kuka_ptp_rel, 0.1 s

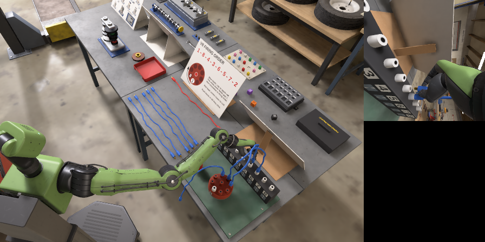R joints 40 66 51 -69 -2, 374 -839 993, -48 -54 -69, 67 -74 11, 2, tips 15 35 124, 16 59 125, 7 45 63, -10 43 56. Torso joints 601. Base. Camera -262 -614 2113, 57 11 -81, 19 -98 0

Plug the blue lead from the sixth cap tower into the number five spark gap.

PTP_REL {A1 -0.26, A2 -0.07, A3 0.28, A4 -0.17, A5 0.25}
GRIP(0.0)
